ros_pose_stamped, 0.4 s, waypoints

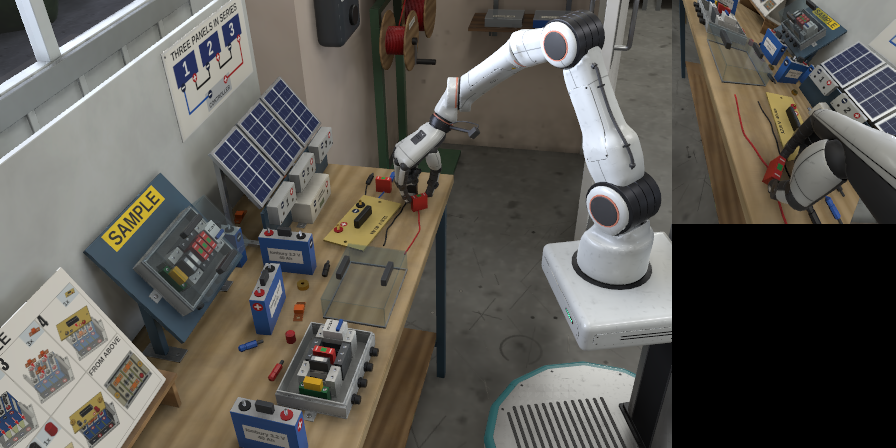R 443 -389 48, -1 -1 -100, 96 27 -1, 24, tips 21 34 177, 21 96 179, 9 62 105, -14 57 93, -30 56 84. Base. Camera 660 1188 1102, 1 -81 -58, -99 5 -9
pose: {position: {x: 0.4431, y: -0.3893, z: 0.0483}, orientation: {x: -0.604, y: -0.797, z: 0.005, w: 0.000}}
gripper: {position: 0.0239}
thumb: {thumb_x: 0.0213, thumb_y: 0.0339, thumb_z: 0.1769}
index: {index_x: 0.0215, index_y: 0.0959, index_z: 0.1787}
middle: {middle_x: 0.0092, middle_y: 0.0621, middle_z: 0.1051}
ring: {ring_x: -0.0142, ring_y: 0.0573, ring_z: 0.0934}
little: {little_x: -0.0301, little_y: 0.0558, little_z: 0.0841}
base: {forward: 0.0000, left: 0.0000, turn_left: 0.000}

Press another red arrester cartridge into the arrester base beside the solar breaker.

pose: {position: {x: 0.4431, y: -0.3889, z: 0.0542}, orientation: {x: -0.604, y: -0.797, z: 0.009, w: -0.001}}
gripper: {position: 0.0066}
thumb: {thumb_x: 0.0234, thumb_y: 0.0619, thumb_z: 0.1695}
index: {index_x: 0.0256, index_y: 0.0685, index_z: 0.1700}
middle: {middle_x: 0.0092, middle_y: 0.0616, middle_z: 0.0988}
ring: {ring_x: -0.0142, ring_y: 0.0573, ring_z: 0.0878}
little: {little_x: -0.0292, little_y: 0.0563, little_z: 0.0791}
base: {forward: 0.0002, left: 0.0004, turn_left: 0.000}
